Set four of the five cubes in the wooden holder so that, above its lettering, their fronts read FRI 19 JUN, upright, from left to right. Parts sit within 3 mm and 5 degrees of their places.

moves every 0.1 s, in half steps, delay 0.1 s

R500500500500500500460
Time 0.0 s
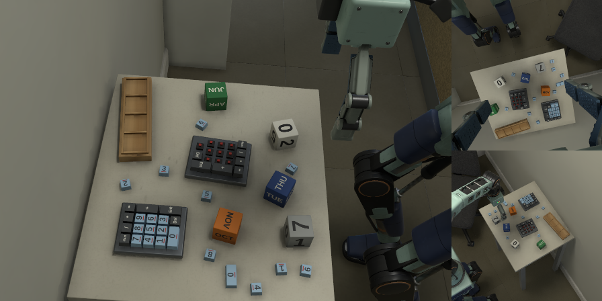C554 R544625370500600500498500400138e617517401

R500500504502504502460
R499500510505512508460
R500500518507520511460
R501500524512526515460
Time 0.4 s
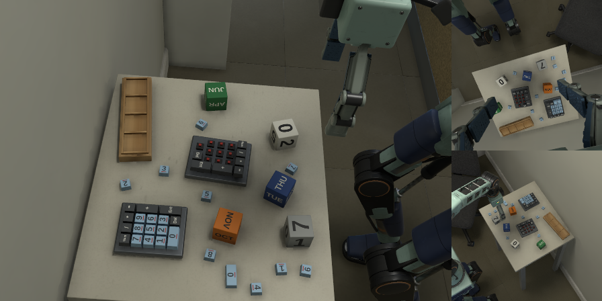C554 R544625371496600503492502400112e618517401

R499500526514530517460
R499500528514530517473
R497502528512530517500
R497506528514532519500
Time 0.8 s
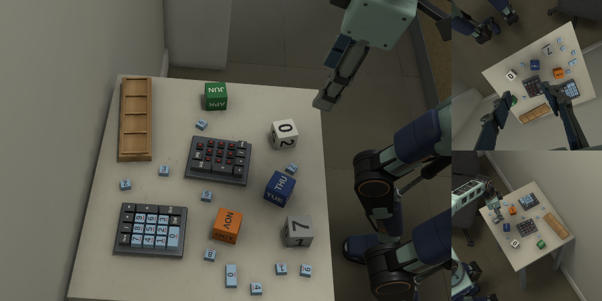C554 R544626377486598514469509405063e623516402

R499522528514532519500
R499538526514530517500
R497554528514530517500
R497568528514532519500
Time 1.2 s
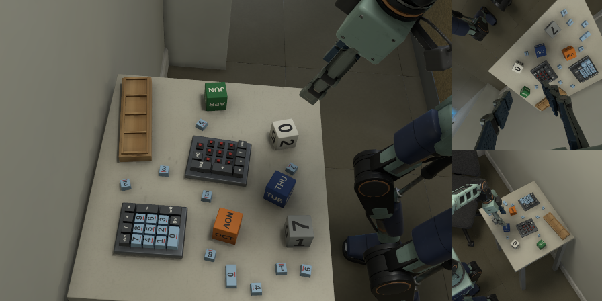C554 R544632384478593528447513416063e622516400

R497574526514532519500
R497576526512530517500
R497576526512530517500
R497576528512530519500
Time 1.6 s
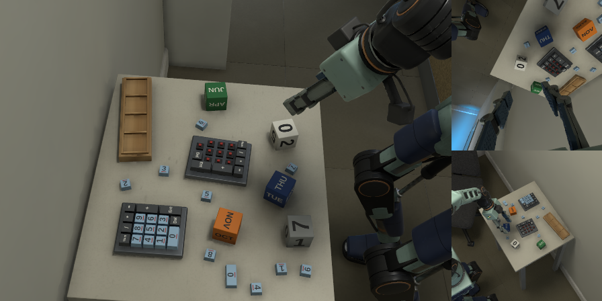C554 R543648390475587543427512433063e610520392

R497578526514530519500
R497578526514532519500
R495576527512530519500
R495574527512530519500
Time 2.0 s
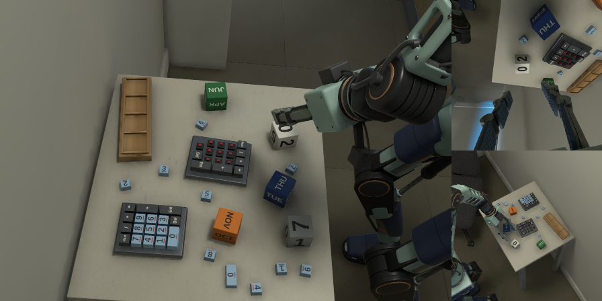C554 R542665396476578558412507453063e596531377

R496566523510526517500
R498554518507520513500
R499534512505512508500
hold
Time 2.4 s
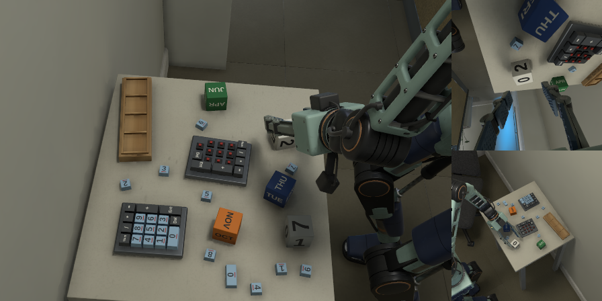C554 R541679401479570568404500471063e585548363

hold
hold
R500500502500500500500
R500504502500502500500
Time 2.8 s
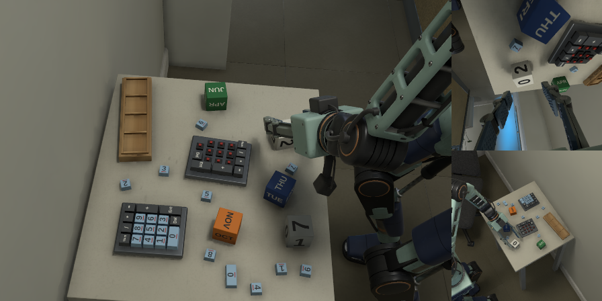C554 R541679401479570568404500471063e585548362

R500516500
R500530500500504498500
R500538500
R500540500498502500500
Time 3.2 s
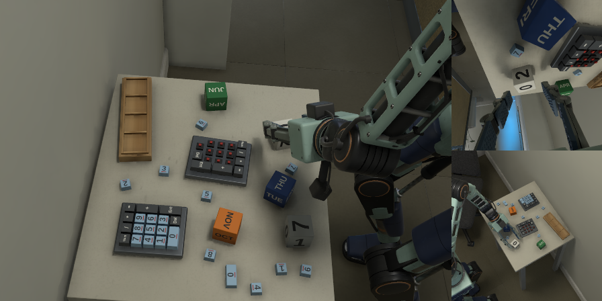C554 R541684401482570569404500474063e582551361

R500532500
R500522500
hold
hold
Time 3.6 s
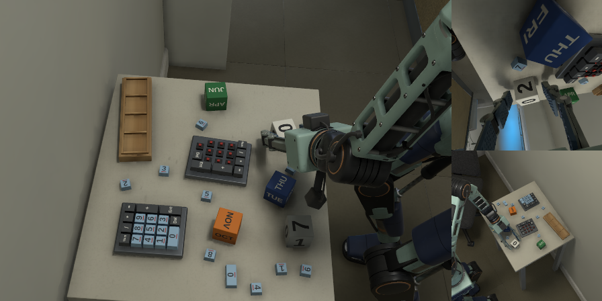C554 R541690401482571568403500474063e580557358

R500500500500500500466
hold
hold
hold
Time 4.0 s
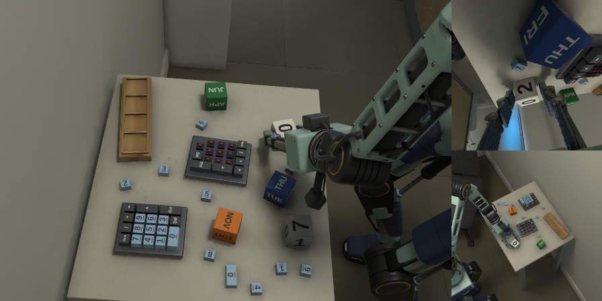C554 R541690401482571568403500474040e580557358

hold
hold
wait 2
R500484500498498496500
R500470500493496493500
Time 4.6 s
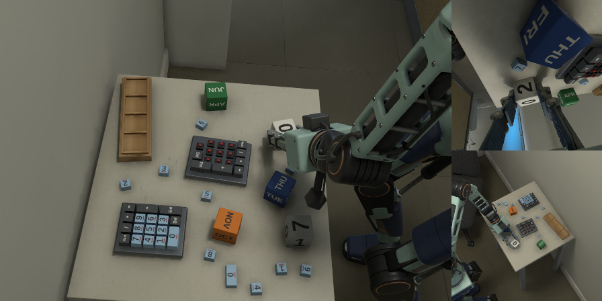C554 R541690401482571568403500474039e580555359

R498468502485494488500
R498472504480490484500
R498482504476488480500
R498490504476486478500
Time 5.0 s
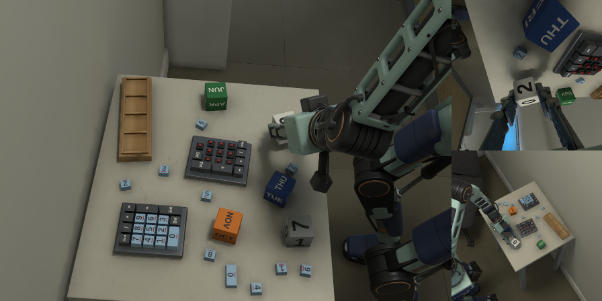C554 R541684401485579560405505468039e581546368

R496496504476486478500
R496498504474486479500
R498498504473486477500
R496498504473486477500
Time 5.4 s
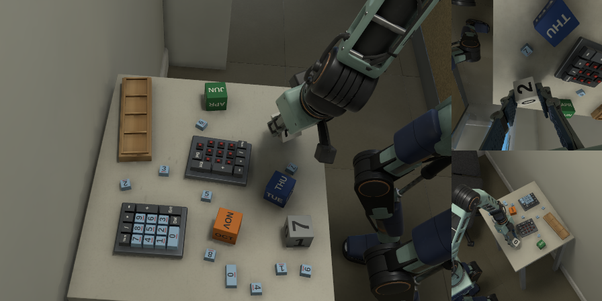C554 R541683402493590542411513457039e579539386

R496500504474486479500
R496500504474486479500e484504596
R499500506473486477500
R497500506473486477500
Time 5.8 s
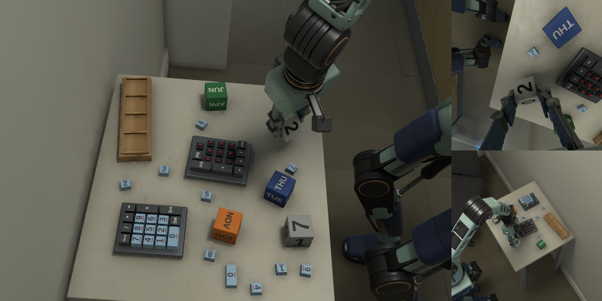C554 R540682403505597524419518444039e576538405

R496502502472486479500
R496502502474486479500
R498502504474486479500
R496502504474486479500
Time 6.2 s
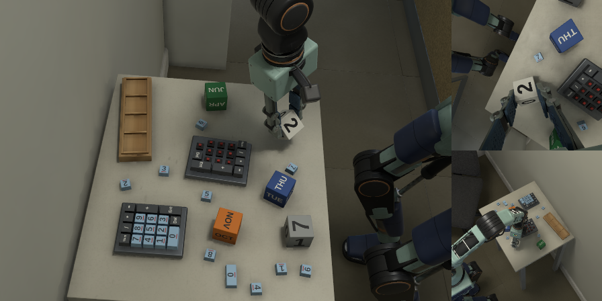C554 R539682404520598505429518432039e573543423

R496502504474486479500
R496502502473486477500
R496502502474486479500
R496504502474486479500
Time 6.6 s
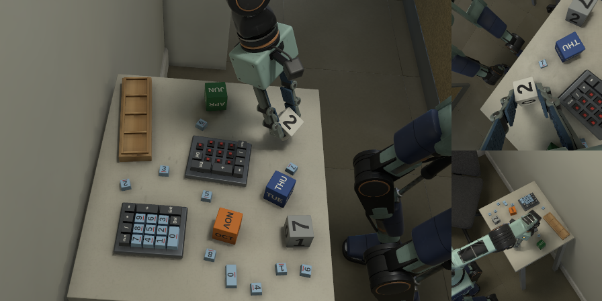C554 R538683405539591487441514421039e567557439

R498504502476486478500
R498506502476486478500
R498512502476486480500
R498520502476486480500
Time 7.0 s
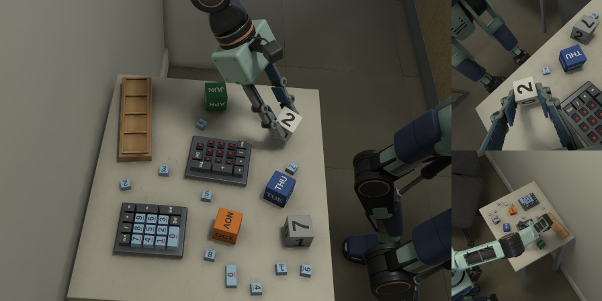C554 R538684405555580476452506413039e562572445

R498528500482490486500
R498530500489494491500
R500524500495496494500
R500516500
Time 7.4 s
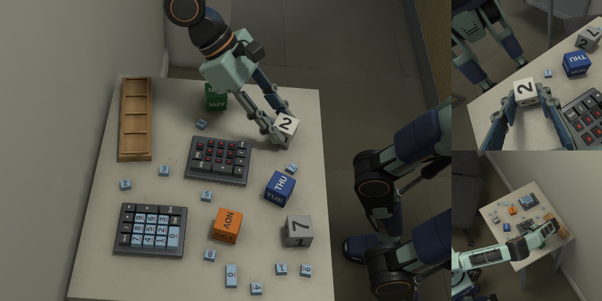C554 R537689405564571470458500409039e558583445

hold
hold
hold
R500500500500500500525
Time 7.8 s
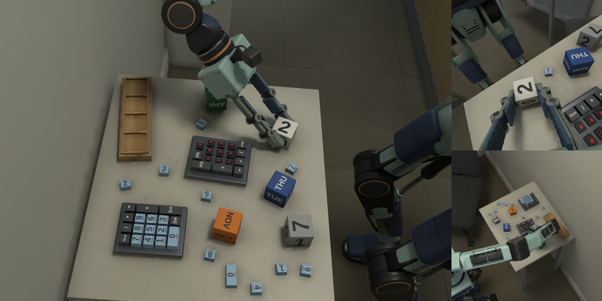C554 R537691405565571471459500409039e557585444

hold
hold
hold
hold
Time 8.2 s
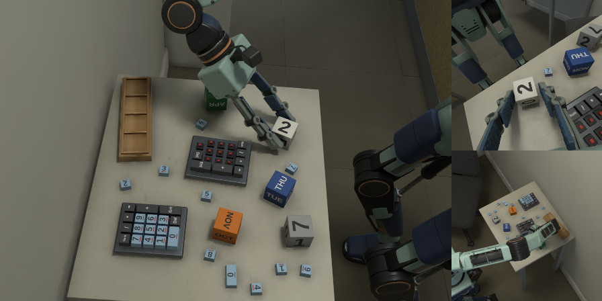C554 R537691405565571471459500409058e557585444

hold
R500490502500502500500e505498512
R500474502498508500500e512484519
R500460502498516500500e518470522
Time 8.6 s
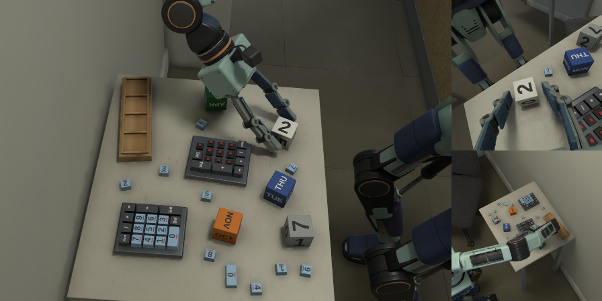C554 R537690406565570471458500409064e558585445

R500454502498526498500
R502460504496534498500
R503476506494536499500
R503490506494538497500
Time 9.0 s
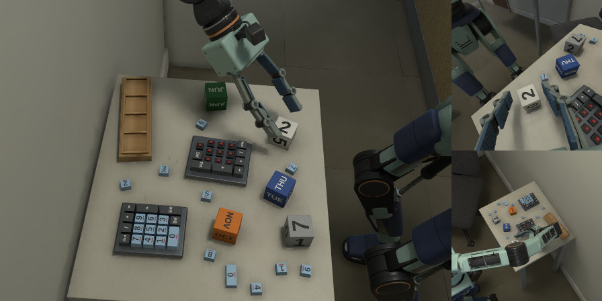C554 R538681406558570458442499418064e564577452

R502498504496538496500
R502500504496538498500
R502500504496538498500
R505502506494538499500
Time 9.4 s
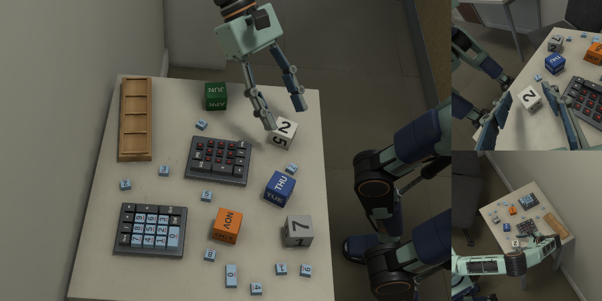C554 R538680407544567440421497439064e571574461

R504502504494538499500e545492544
R504500504496538498500
R504500504496538498500
R504500504496536498500
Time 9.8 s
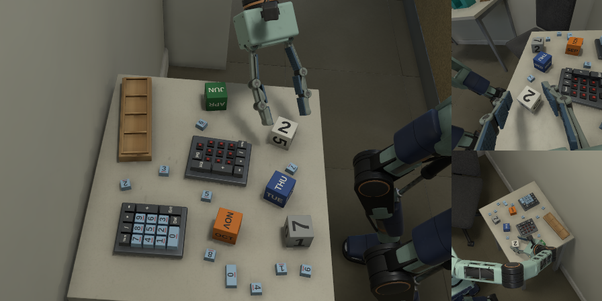C554 R539680408525564428407497464064e581571470

R504500504496536498500
R504500502496538498500e554494536
R504500502496538498500
R504500502496538498500
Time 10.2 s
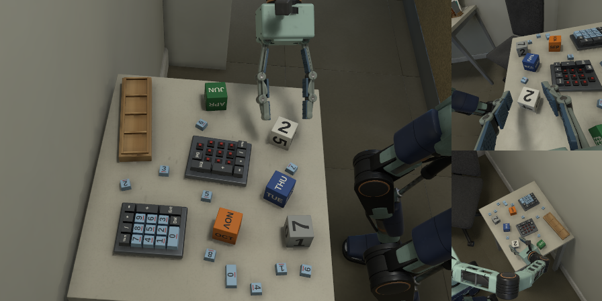C554 R540680408505562421400497492064e591569477

R506502501496538498500
R506502499494538499500
R504500500494538499500
R504500502496532500500
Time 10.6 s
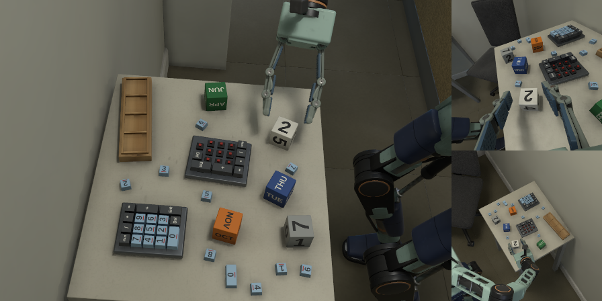C554 R541680408482559421402499521064e603570484

R504500500498526500500
R504500500498518498500
R502500500
hold
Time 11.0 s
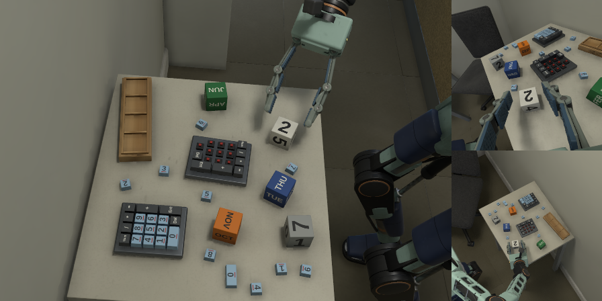C554 R542680408467557425409500541064e614572489

R498500500500500500500
R500500500
hold
R500508500
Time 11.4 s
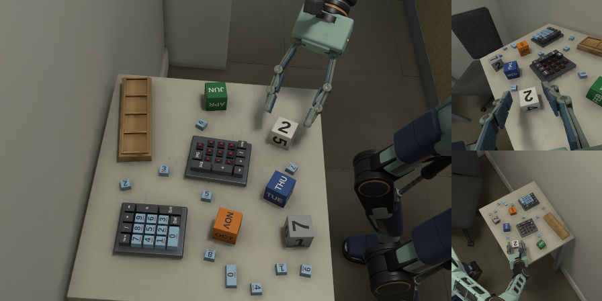C554 R542680408466557425409500541064e614573489

R500522498
R498532496500498500500
R498538496
R500536498
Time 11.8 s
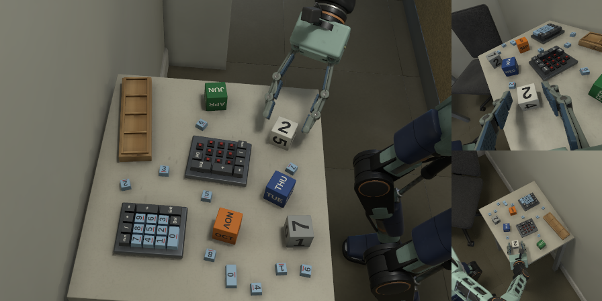C554 R542685408467557425409500541064e612576490

R502528500
R502516500
hold
hold
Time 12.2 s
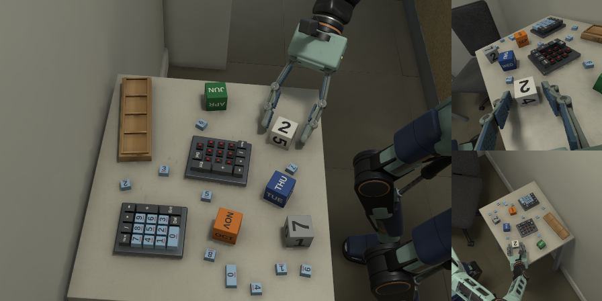C554 R542690407467557425409500541064e611582492

R500500500500500500466
hold
hold
hold
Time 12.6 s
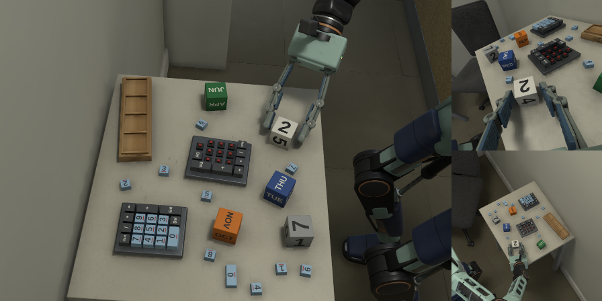C554 R542691407467557425409500541049e611582492

hold
hold
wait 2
R492480501506498499500
R480460500512496499500
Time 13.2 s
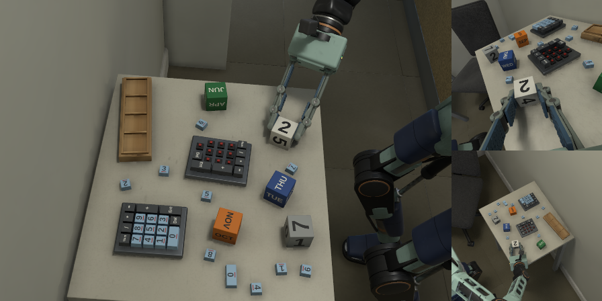C554 R542691407467557425409500541039e611582492

R466448498520494496500
R454444499526492495500
R446452500530492495500
R441464498534490494500
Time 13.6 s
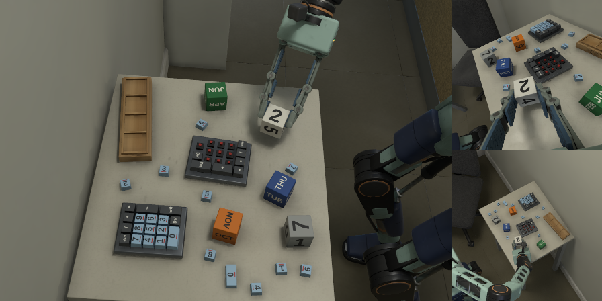C554 R535680408471568432407497536039e602563480

R439480496536490494500
R437490497536490494500
R439496496536490494500
R439496498536490496500
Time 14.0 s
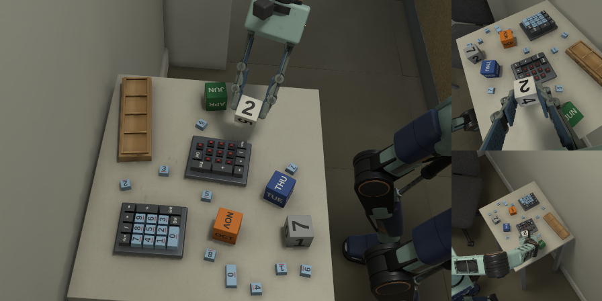C554 R522675407480584450404493528039e587546454

R441496498536492496500
R441498498536492494500e456494392
R439498496538490494500e459506394
R439500496538490494500
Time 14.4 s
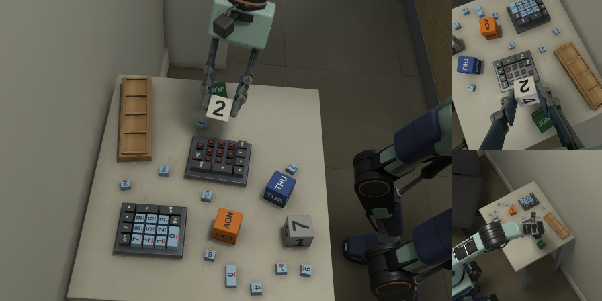C554 R509674407486595473402491519039e576542430

R441500498538490496500
R441502498538490496500
R441502498536490494500
R441504498536490494500
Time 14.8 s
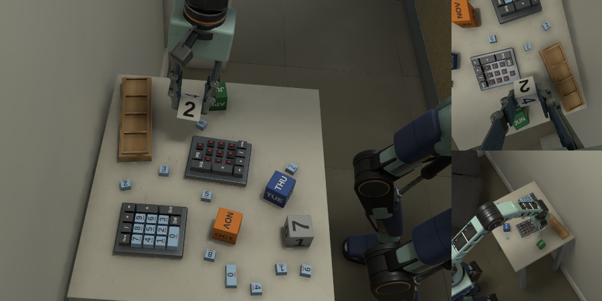C554 R495674406491600499401492508039e568547409

R444504500538490494500
R443504498538490496500
R443510498536490496500
R446516500534490494500
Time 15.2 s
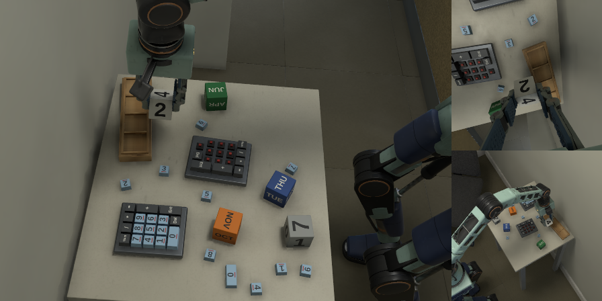C554 R482674405495597525400495499039e560561393

R454522501528492495500
R466524500522494498500
R484516500512496501500
hold
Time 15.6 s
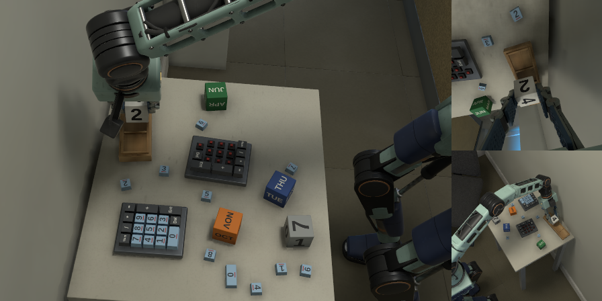C554 R472678405497589545400500493039e554580384

R500498500
hold
R500502500
R500508502
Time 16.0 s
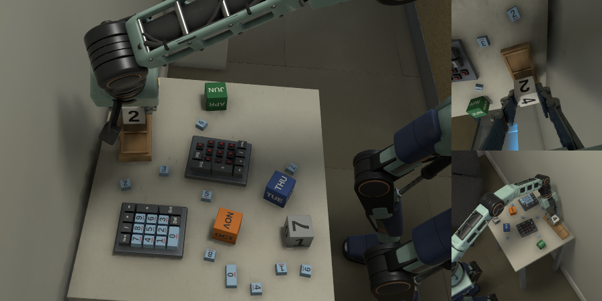C554 R471678405496589546400500492039e554581383

R500514502
R500516500
R500516500
R500516500
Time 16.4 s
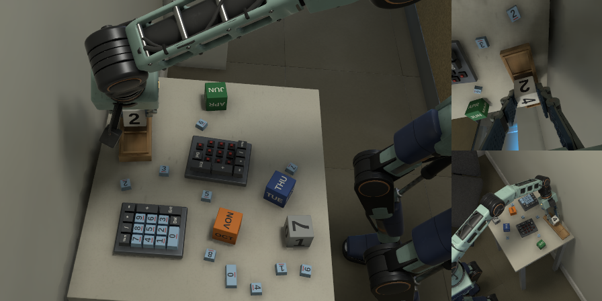C554 R471681405496589546400500492039e554583383

R500514502
R498506504
R499502506504500502500
R500506500514500501500
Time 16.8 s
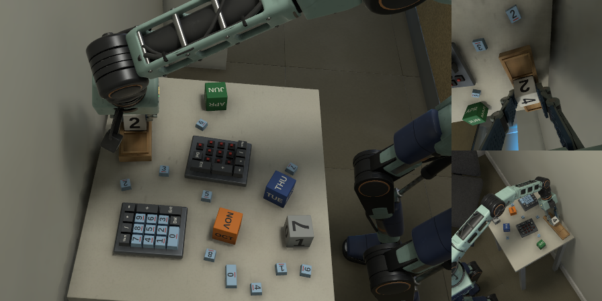C554 R471684405496589546400500492039e553585383

R503508492522500502500
R501506492516500502500
hold
hold
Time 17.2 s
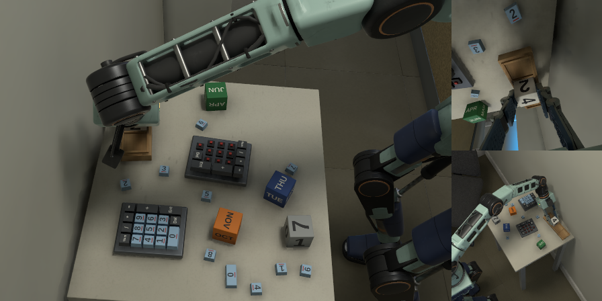C554 R471685405495582556400499492039e554590378

R500500500500500500525
hold
hold
hold
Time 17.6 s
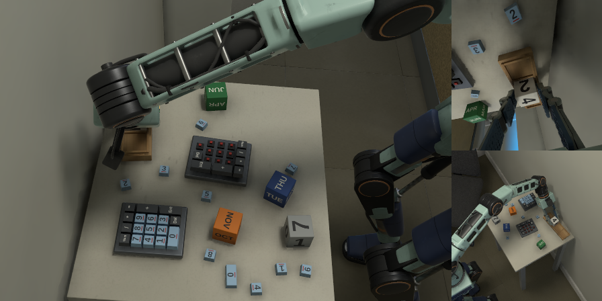C554 R471685405495582556400499492048e554590378

hold
hold
R500496500
R500482500
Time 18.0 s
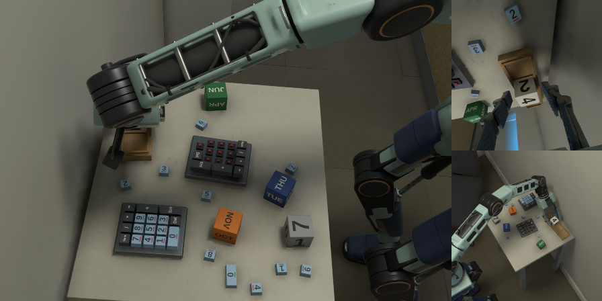C554 R471685405495582556400499492064e554590378

R502464500
R513454507502498500500
R528456513504498500500
R551468523506498499500
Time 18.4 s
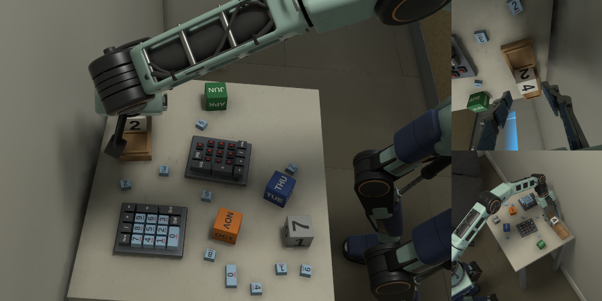C554 R473677406494582557400499491064e555584378

R572484535510498501500
R585496541512498501500e540432478
R591502543514498501500e540444476
R591508543514498501500
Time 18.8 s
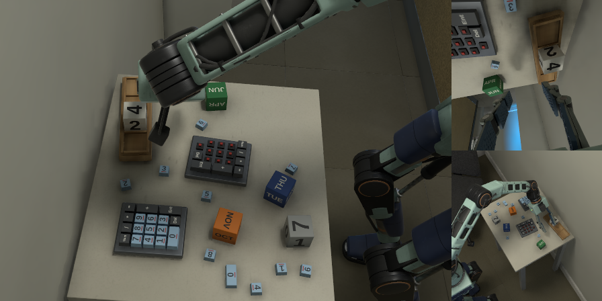C554 R492674414492577564401499488064e565565372

R585516539512498501500
R570524533510500499500
R553528525508500499500
R528518513
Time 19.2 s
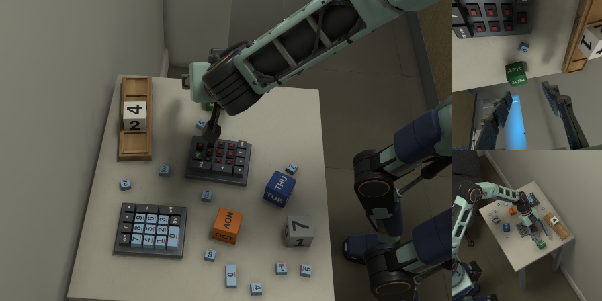C554 R506678421490572569401499487064e570561366

hold
hold
hold
R500516500502500498500
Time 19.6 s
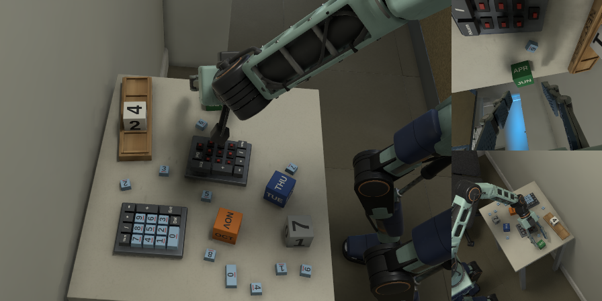C554 R509679422490571569401499487064e571562364

R500530500
R498540500
R500542500
R500534500
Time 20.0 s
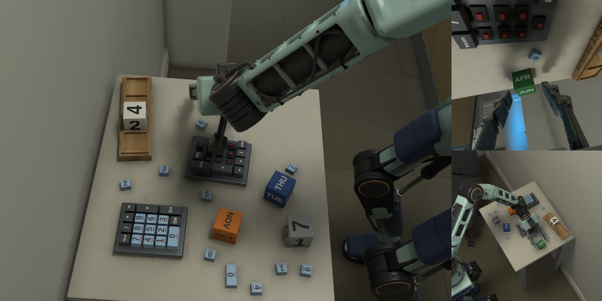C554 R509686422491571570401501487064e569567363

R500522500500500500500
R500510500
hold
R500500500
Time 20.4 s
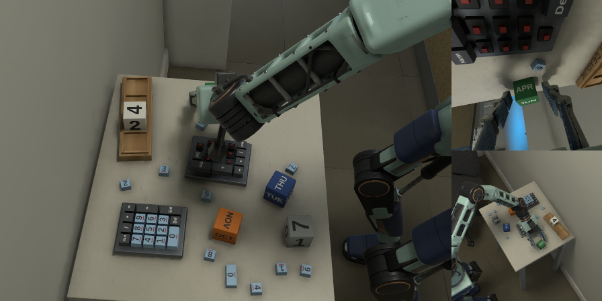C554 R508690422491571570401501487064e567571362

R500500500500500500466
hold
hold
hold
hold
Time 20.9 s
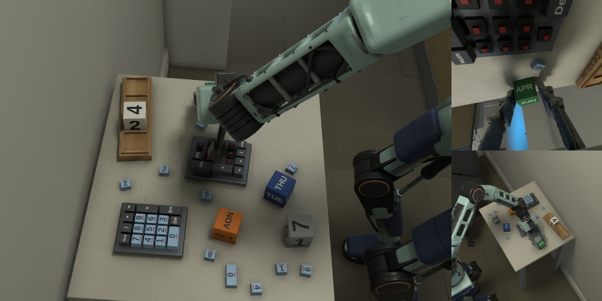C554 R508690422491571570401501487040e567571362

hold
hold
hold
R498482500496504502500
R494462503492508505500
